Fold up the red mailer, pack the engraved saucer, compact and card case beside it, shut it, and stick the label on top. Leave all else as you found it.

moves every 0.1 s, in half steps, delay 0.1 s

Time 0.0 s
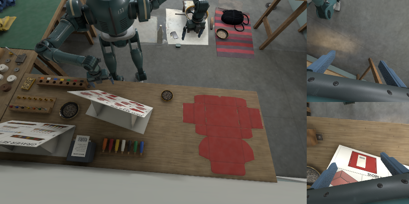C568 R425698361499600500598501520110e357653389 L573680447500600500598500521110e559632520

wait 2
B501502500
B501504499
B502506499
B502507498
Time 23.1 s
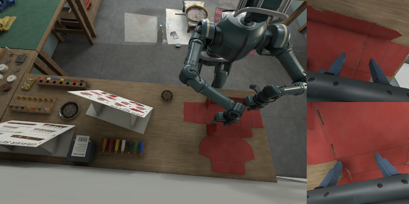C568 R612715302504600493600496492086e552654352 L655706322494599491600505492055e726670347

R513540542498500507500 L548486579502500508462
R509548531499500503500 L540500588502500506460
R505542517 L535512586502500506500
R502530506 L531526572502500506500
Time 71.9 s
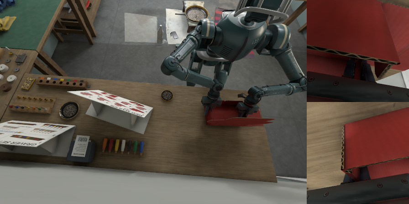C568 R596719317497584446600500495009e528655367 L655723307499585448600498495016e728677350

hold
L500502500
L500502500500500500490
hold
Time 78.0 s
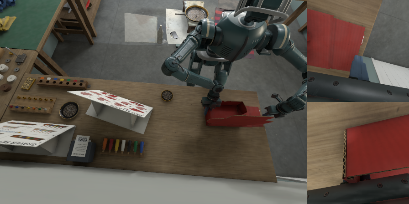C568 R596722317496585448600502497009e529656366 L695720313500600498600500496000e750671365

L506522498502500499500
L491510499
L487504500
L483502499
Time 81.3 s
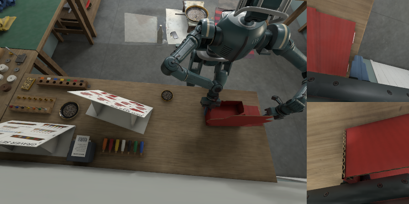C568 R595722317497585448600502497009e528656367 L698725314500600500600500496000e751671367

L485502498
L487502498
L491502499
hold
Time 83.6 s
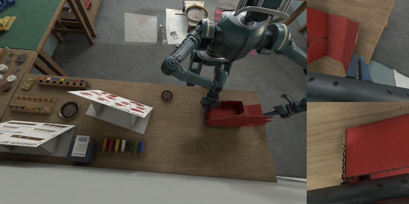C568 R595722317497585448600502497009e528656367 L690715313456590498590544498011e757671375

L462474499492496513521
L466472498489494504500
L466470500487492493519
L466466500485492486500e492480481
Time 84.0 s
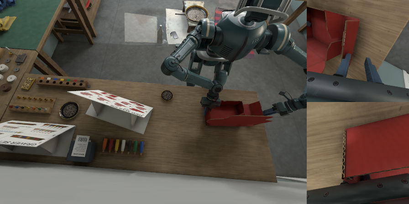C568 R595722317497585448600502497009e528656367 L682709314450586490587550497041e758671376

L464464499481492481518e488480474
L462466499478490477500
L460470500480490475515
L456476499480494475500
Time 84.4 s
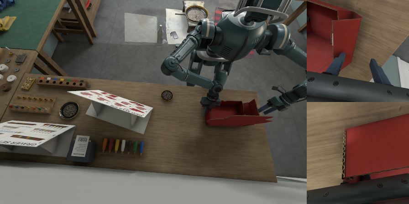C568 R595722317497585448600502497009e528656367 L675701314465590473593535498067e755668370

L454484500479496473515
L452492500479496473500
L448500500479496473505
L446514500477498474500
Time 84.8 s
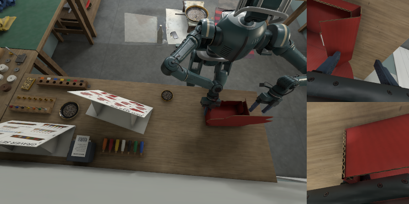C568 R595722317497585448600502497009e528656367 L664697314485589457599515497088e744666358

L448528500478498475497
L458546498487500485500
L466558498496502495486
L479562498
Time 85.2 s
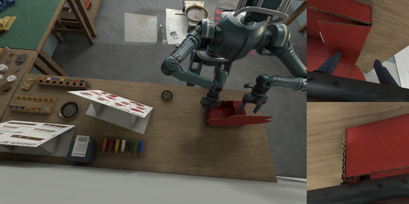C568 R595722317497585448600502497009e528656367 L654704314498584445600500498080e729668348

L487560500502500499484
L494550500e497518503
L499538498500500500482e501510504
L503530497
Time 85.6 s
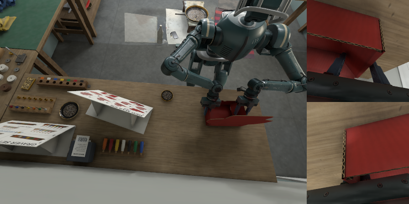C568 R595722317497585448600502497009e528656367 L651715315499584445600500498055e726674348

L505524496502500499481
L507516496
L510512497502500499482
L510506497
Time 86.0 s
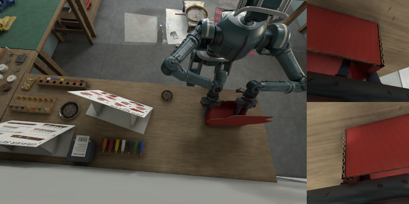C568 R595722317497585448600502497009e528656367 L652719314499584445600500498029e727676349

L510504497500500500490
L510502499501500497490
L512502498501500496490
L510504497501500496490
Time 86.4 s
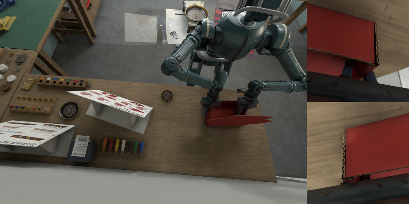C568 R596722317497585448600502497009e528656367 L654719314497584445600502498020e730676350

L508504498501500496491
L505506496501500496492
L505506496
hold
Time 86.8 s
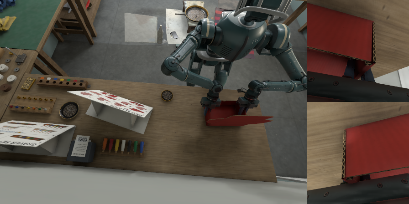C568 R596722317497585448600502497009e528656367 L654719314497584445600502498014e730675351

hold
L505508496501500496497
L505510496501500496505
hold
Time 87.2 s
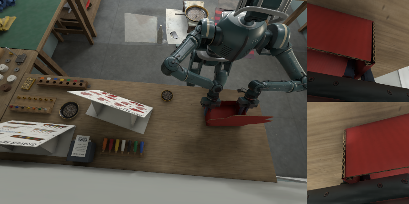C568 R596722317497585448600502497009e528656367 L655719315498584445600501498018e730675351

L505508496
L505514496
L506520498
L508524498
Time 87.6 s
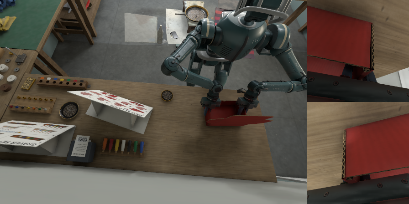C568 R596722317497585448600502497009e528656367 L655720314498583445600501497020e730676351

L508526498
L510532497
L510536497
L510536497
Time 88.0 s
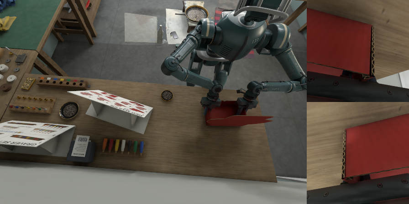C568 R596722317497585448600502497009e528656366 L655722315497584445600502497020e731677351

hold
hold
hold
hold
hold
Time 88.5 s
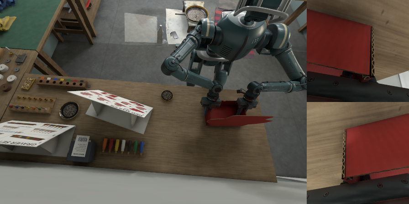C568 R596722317497585448600502497009e528656366 L655722315497585447600501497020e731677351

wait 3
L506518494
L502504493
L500490494
L498480492495500497488e491486492
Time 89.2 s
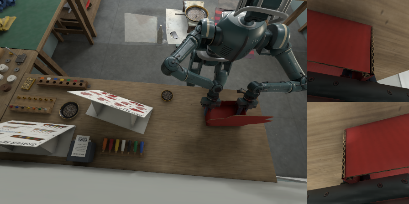C568 R596722317497585448600502497009e528656367 L655722315498585448600501497020e730677351

L496482495e494488494
Le497494497
L493496498496500501500
hold
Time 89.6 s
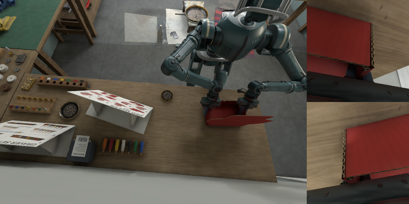C568 R596722317497585448600501497009e528656367 L655720314500585447600499498010e729675350

L493496498497502503497
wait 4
L497498499499502503503
L504500499499502503510
L508502498
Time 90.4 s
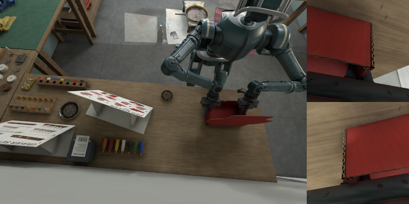C568 R596722317497585448600501497009e528656367 L655719314500584446600499497014e729675350

L510508497499500503500
L508514498
L510520497
L510526497
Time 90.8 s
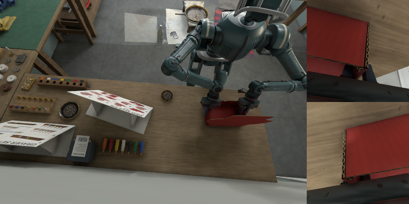C568 R596722317497585448600502497009e528656366 L656720314498584445600501497020e732676352

L511530496
L514538498
L516542497
L516542497
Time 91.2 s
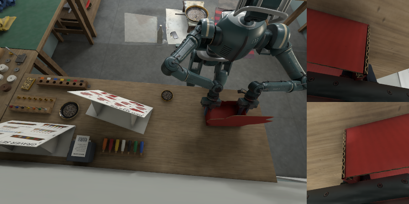C568 R596722317497585448600502497009e528656366 L656722314498584446600501497021e732677352

L515540495
hold
hold
hold
hold
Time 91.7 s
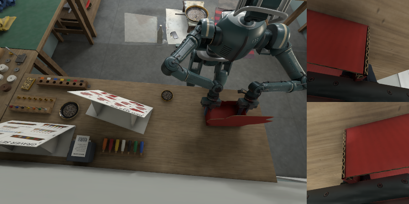C568 R596722317497585448600502497009e529656366 L656722315497585447600501497020e732677352

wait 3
L510522493
L505508494
L496492493e494492494
L492480494493500498487
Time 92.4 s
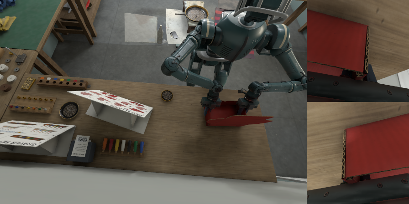C568 R596722317497585448600502497009e528656366 L656722315498585448600501497020e732677352

L492482496
L497492497
hold
hold
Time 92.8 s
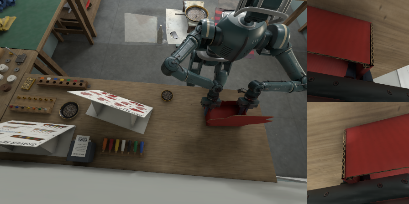C568 R596722317497585448600502497009e528656366 L655719315500584446600499498009e730675350

L497498497499500503497
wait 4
L501502497499500503503
L506504498499500503510
L510506497
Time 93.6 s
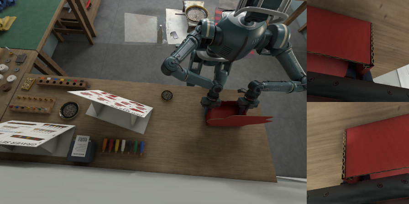C568 R596722317497585448600501496009e528656367 L655719314500584446600499498009e730675350

L511508496
L511514496
L508522498
L502526499
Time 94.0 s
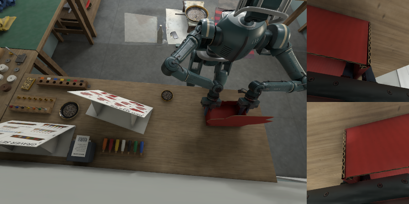C568 R596722317497585448600502497009e528656366 L656720314499584446600500498020e731676351

L502528499
L502534499
L502540499
L504540499499500498500
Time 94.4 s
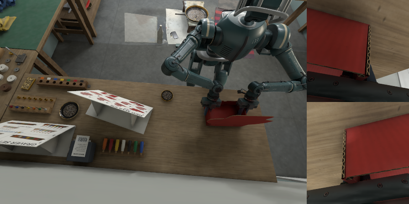C568 R596722317497585448600502497009e529656366 L656722314498584446600501498019e731677352

hold
hold
R497518499495500504506 L503526497495500497504
R499510498495500504517 L501516496494500495507
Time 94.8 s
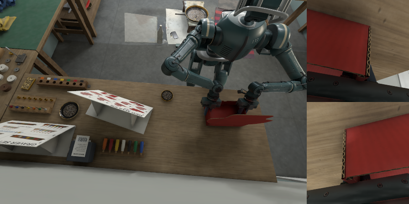C568 R596722317497585448600502497009e529656366 L656722314497585447600502497019e732677352

R500502500 L501506496
R503490501 L499492496496500499500
R502464506504500499500 L499468503504500499500e495474491
R502434512515500495500 L499442511514500498500
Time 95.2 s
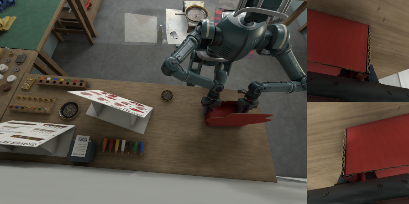C568 R596721317495585448600503497026e529656366 L656721314498585448600501497026e731677351

R501422516523498493500 L500430519521500500500
R501424523527498492495 L501432525524500503497
R508432539528500489500 L501434535526502504500
R516444558526502488487 L499440551529502506489
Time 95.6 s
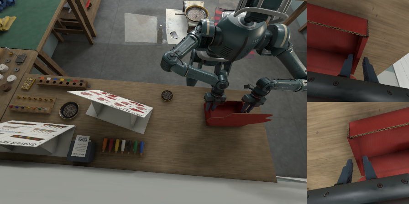C568 R596705321500593462600498497024e526647369 L656707318497592460600502497023e730669349

R526464576522502489500 L497458570524504503500
R533480592518504490488 L493476586521506500486e501472496
R537486599518504490500e501486502 L491482593518508498500e501454496
R535488592516504491500 L494486590518506498500e499462496
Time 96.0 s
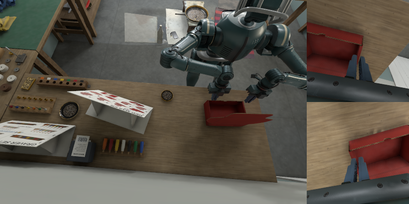C568 R601696337508597478599490495002e525643371 L655697333494597478600505495003e730663348

R520494557 L496494556513504500500
R508500519503500497500 L498500520
L499502503502500499500
hold
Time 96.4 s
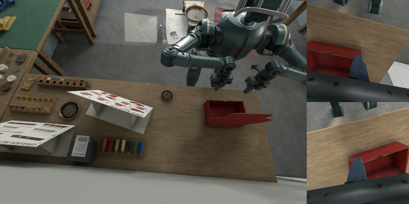C568 R606694350512598484599486492000e525641371 L654694345494599486600505492000e730658348

hold
hold
hold
R500502500
hold
R500502500
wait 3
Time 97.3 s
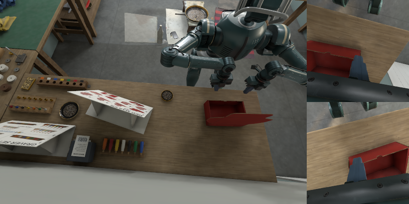C568 R606694350513598485599486492000e525641371 L654695345494599487600505492000e730658347

B500499500
B500498500
B500496500
B500495500
B499494501
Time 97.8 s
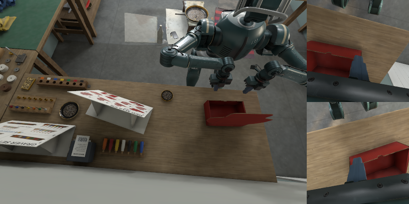C568 R605694350513598485599486492000e524641371 L653695345494599487600505492000e729658347

L501500502 B499492501
L501500502 B499491501
B499490500
B499489500
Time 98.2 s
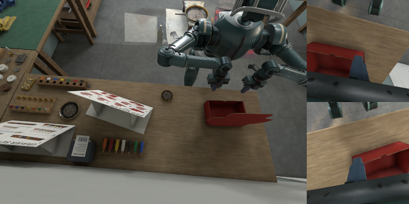C568 R602694350513598485599486492000e521641371 L649695346494599487600505492000e726658348

B500487501
B499486501
B499485501
B499484501
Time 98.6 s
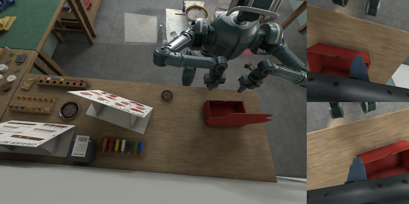C568 R596695351513598485599486493000e516641372 L644695347494599487600505492000e720658349

B499483501
B499482501
B498480501
B498479502
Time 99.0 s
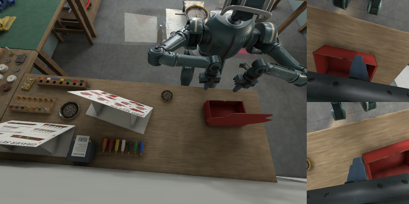C568 R589694352513598485599486493000e509641373 L636695348494599487600505493000e713658351

R500500500 B498478502
B499477501
B499476501
B498475502
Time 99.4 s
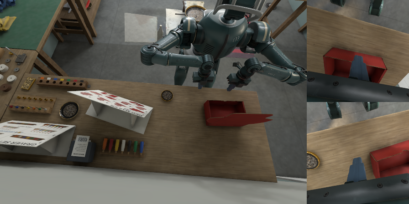C568 R579694353513598485599486493000e499641374 L627695350494599487600505493000e704658353

B498474502
B498473501
B498472501
B498472502
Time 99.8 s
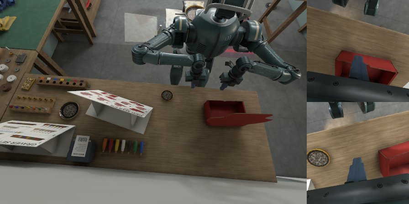C568 R568694355513598485599486494000e488641375 L615695352494599487600505494000e693658355

B498471502
B498470502
B498468502
B497467502
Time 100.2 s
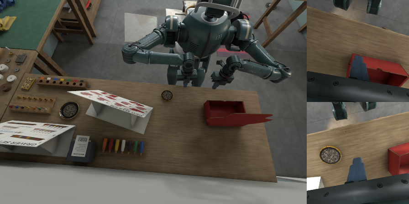C568 R555694357513598485599486495000e475641376 L603695354494599486600505494000e680658357

B497467502
B498467502
B498466502
B498465502
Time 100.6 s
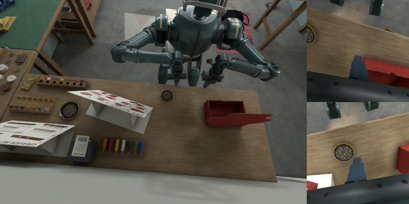C568 R541694358513598485599486495000e461641377 L589695356494599486600505495000e666658359

B497464503
B497464503
B497463502
B498462502
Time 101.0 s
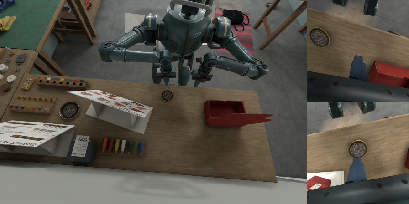C568 R526694360513598485599486496000e446641378 L573695358494599486600505496000e651658362

B498462502
B497462502
B497462503
B497461503
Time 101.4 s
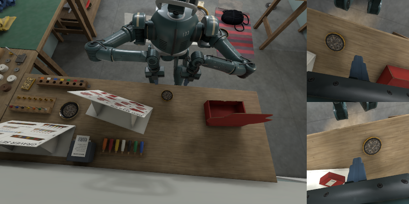C568 R509694362513598485599486497000e429641379 L557695360495599486600505496000e634658365

B497461502
B497460502
B497460503
B497460503
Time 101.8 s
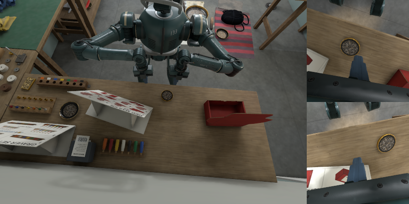C568 R492694364513598486599486497000e412641380 L540695362495599486600505497000e617658367

B497460502
B498460502
B498460503
B497460503
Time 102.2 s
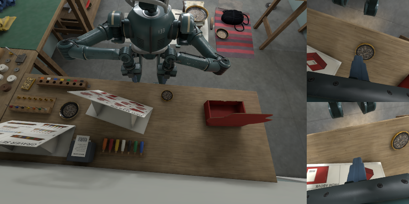C568 R475694365514598486599486498000e395641381 L522695364495599486600505498000e600658370

B497459502
B497459502
B497460503
B497460503
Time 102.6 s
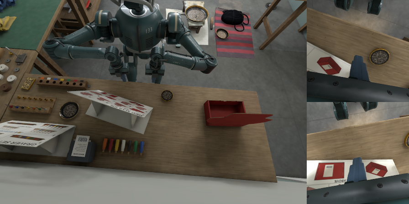C568 R457695367514598486599486499000e377641382 L505695366495599486600505499000e583658372

B497460502
B497460502
B497460503
B497461503
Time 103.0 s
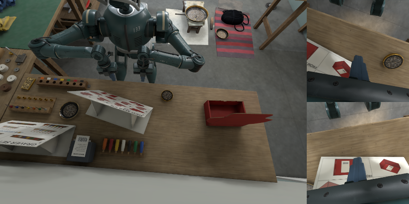C568 R440694368514598486599486500000e360641383 L488695367495599486600505499000e565658375

B497461502
B498462502
B498462502
B497462503
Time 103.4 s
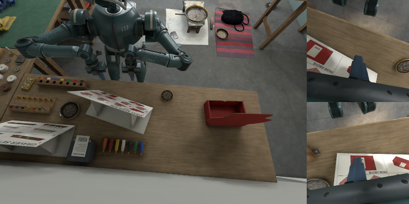C568 R423694369514598486599486500000e343641383 L471695369495599486600505500000e548658377

B497462503
B497463502
B498464502
B498465502
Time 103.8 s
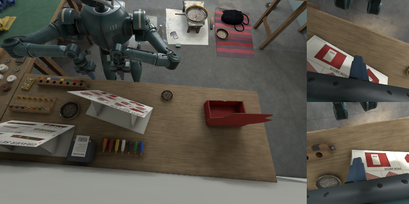C568 R407695370514598486599486501000e327641384 L455695370495599486600505501000e532658379

B497465502
B497465502
B498466502
B498467502
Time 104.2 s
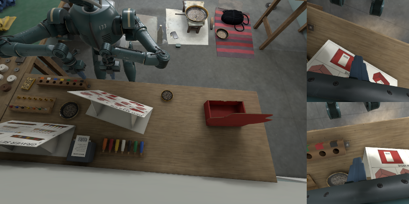C568 R392694371514598486599486502000e311641384 L440695371495599486600505502000e517658380

B498468502
B498469502
B498469502
B497470502
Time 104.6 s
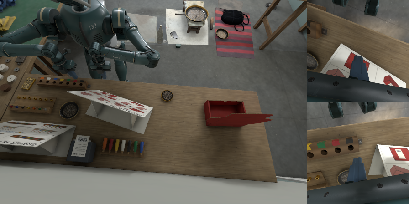C568 R378694371514598486599486502000e297641384 L426695372495599486600505502000e503658382

B497471502
B498472502
B499473502
B498474502
